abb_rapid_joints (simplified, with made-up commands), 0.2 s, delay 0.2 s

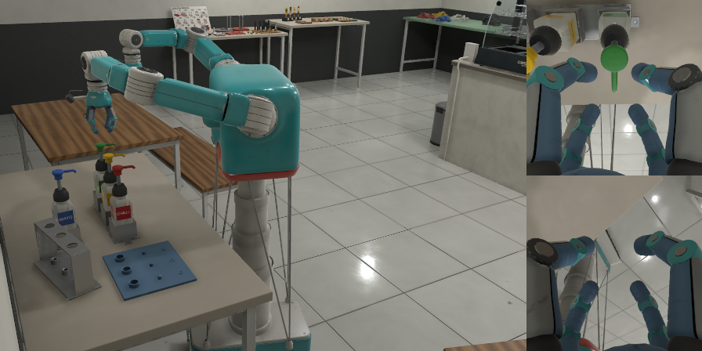R joints 84 94 -69 108 -73 95 13, 399 -423 297, -1 0 -100, -93 -36 1, 49, tips 0 -31 123, 31 0 123, 0 31 123, -31 0 123. L joints 107 17 -78 60 -75 93 36, 497 -26 287, 0 0 -100, 88 -47 0, 44, tips 0 29 123, 29 0 123, 0 -29 123, -29 0 123. Torso joints 442. Base. Camera 302 1678 825, -18 -90 -39, -98 19 2
T_ROB_R: MoveAbsJ [83.8,93.8,-68.8,108.2,-72.5,94.6,13.2], v10, fine, tool0;
T_ROB_R: g_MoveTo 49.2;
T_ROB_R: Set_thumb [0.0,-31.3,123.0];
T_ROB_R: Set_index [31.4,0.0,123.2];
T_ROB_R: Set_middle [0.0,31.2,122.9];
T_ROB_R: Set_ring [-31.1,0.0,122.8];
T_ROB_L: MoveAbsJ [106.8,17.2,-77.8,59.5,-75.0,92.7,35.9], v10, fine, tool0;
T_ROB_L: g_MoveTo 44.5;
T_ROB_L: Set_thumb [0.0,29.0,122.8];
T_ROB_L: Set_index [28.6,0.0,123.0];
T_ROB_L: Set_middle [0.0,-28.9,122.9];
T_ROB_L: Set_ring [-28.6,0.0,122.8];
Set_torso [441.8];
Set_base [0.0,0.0,0.0];

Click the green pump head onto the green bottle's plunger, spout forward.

T_ROB_R: g_MoveTo 48.8;
T_ROB_R: Set_thumb [0.0,-30.9,122.9];
T_ROB_R: Set_index [31.0,0.0,123.2];
T_ROB_R: Set_middle [0.0,30.5,122.7];
T_ROB_R: Set_ring [-30.6,0.0,122.7];
T_ROB_L: MoveAbsJ [109.6,19.2,-75.7,70.0,-72.4,93.3,45.7], v300, fine, tool0;
T_ROB_L: g_MoveTo 55.5;
T_ROB_L: Set_thumb [0.0,34.4,122.8];
T_ROB_L: Set_index [33.6,0.0,123.0];
T_ROB_L: Set_middle [0.0,-33.9,123.0];
T_ROB_L: Set_ring [-33.3,0.0,122.8];
